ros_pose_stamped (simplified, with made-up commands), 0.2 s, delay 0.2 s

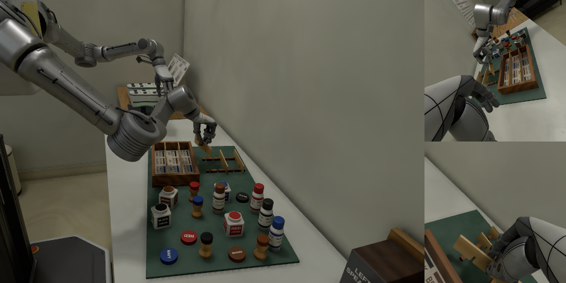R 671 -44 124, 3 0 -100, 98 20 2, 0, tips 17 43 135, 26 59 135, 7 58 136, -11 44 63. L 573 310 211, 0 0 -100, -34 94 0, 60, tips 12 -13 134, 26 -89 136, 7 -89 135, -11 -44 71. Base. Camera 310 -1050 636, 33 84 -43, 94 -34 7
right_pose: {position: {x: 0.6713, y: -0.0440, z: 0.1243}, orientation: {x: 0.631, y: 0.776, z: 0.007, w: 0.011}}
right_gripper: {position: 0.0000}
right_thumb: {thumb_x: 0.0172, thumb_y: 0.0426, thumb_z: 0.1347}
right_index: {index_x: 0.0257, index_y: 0.0588, index_z: 0.1355}
right_middle: {middle_x: 0.0074, middle_y: 0.0576, middle_z: 0.1356}
right_ring: {ring_x: -0.0108, ring_y: 0.0440, ring_z: 0.0635}
left_pose: {position: {x: 0.5729, y: 0.3099, z: 0.2114}, orientation: {x: 0.172, y: -0.985, z: 0.000, w: 0.002}}
left_gripper: {position: 0.0597}
left_thumb: {thumb_x: 0.0124, thumb_y: -0.0130, thumb_z: 0.1337}
left_index: {index_x: 0.0256, index_y: -0.0891, index_z: 0.1356}
left_middle: {middle_x: 0.0069, middle_y: -0.0886, middle_z: 0.1351}
left_ring: {ring_x: -0.0111, ring_y: -0.0439, ring_z: 0.0715}
base: {forward: 0.0000, left: 0.0000, turn_left: 0.000}

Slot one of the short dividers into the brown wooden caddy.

right_pose: {position: {x: 0.6303, y: -0.0373, z: 0.1367}, orientation: {x: 0.398, y: 0.917, z: 0.015, w: 0.007}}
right_gripper: {position: 0.0002}
right_thumb: {thumb_x: 0.0184, thumb_y: 0.0548, thumb_z: 0.1306}
right_index: {index_x: 0.0249, index_y: 0.0540, index_z: 0.1339}
right_middle: {middle_x: 0.0063, middle_y: 0.0512, middle_z: 0.1331}
right_ring: {ring_x: -0.0108, ring_y: 0.0452, ring_z: 0.0610}
left_pose: {position: {x: 0.5731, y: 0.3102, z: 0.2110}, orientation: {x: 0.172, y: -0.985, z: 0.000, w: 0.001}}
left_gripper: {position: 0.0598}
left_thumb: {thumb_x: 0.0127, thumb_y: -0.0129, thumb_z: 0.1337}
left_index: {index_x: 0.0255, index_y: -0.0894, index_z: 0.1353}
left_middle: {middle_x: 0.0066, middle_y: -0.0889, middle_z: 0.1348}
left_ring: {ring_x: -0.0111, ring_y: -0.0439, ring_z: 0.0716}
base: {forward: 0.0000, left: 0.0001, turn_left: 0.001}
